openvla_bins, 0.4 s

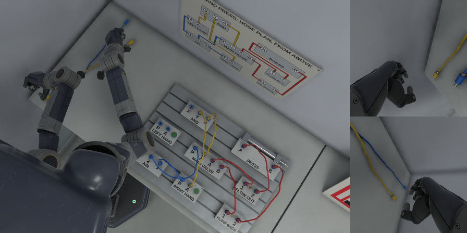R -211 -311 1255, 44 -23 87, -66 -74 14, 14, tips 17 26 106, 17 67 107, 6 43 74, -10 40 66, -21 39 59. L -553 -94 1194, -54 61 58, 67 73 -15, 13, tips 17 -27 106, 18 -67 107, 6 -43 74, -10 -40 66, -22 -39 59. Base. Camera 1237, 0 -20 -98

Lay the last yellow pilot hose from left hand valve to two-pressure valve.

139 107 155 126 130 126 36 128 128 128 128 128 128 128 128 128 128 128 128 128 128 128 133 127 161 128 128 128 36 128 128 128 128 128 128 128 128 128 128 128 128 128 128 128 128 128 128
